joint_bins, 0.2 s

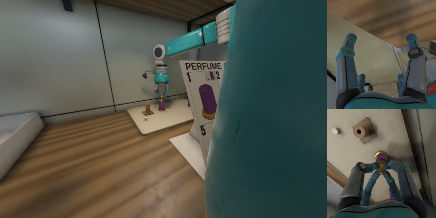R joints 53 88 -65 80 -82 74 -73, 432 -585 91, 1 0 -100, -23 -97 -1, 17, tips 0 -15 123, 15 0 122, 0 15 123, -15 0 122. L joints 82 43 -68 123 -89 93 6, 335 105 165, 0 0 -100, 0 -100 0, 126, tips 0 73 123, 73 0 123, 0 -73 123, -73 0 123. Torso joints 480. Base. Head -60 23. Camera 123 -80 260, 47 -79 -39, -86 -51 0

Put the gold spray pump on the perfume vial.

127 128 128 128 128 127 128 4 127 129 128 128 128 128 127 127 127 128 128 128 128 128 128 128 128 128 128 255 128 128 128 128 128 128 128 128 128 128 128 128 128 128 128 128 128 128
